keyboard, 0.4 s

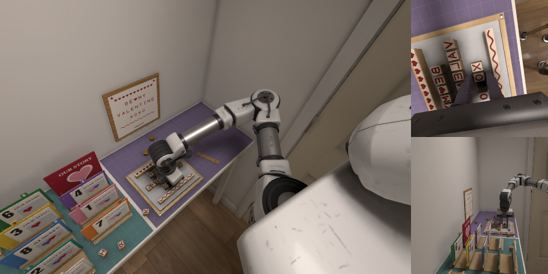R -28 744 408, 15 98 15, 72 -1 -69, 27. Base. Camera 780, 10 75 65, 99 -14 0

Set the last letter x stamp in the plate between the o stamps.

> r50 w33 k2 q10 j1 z5
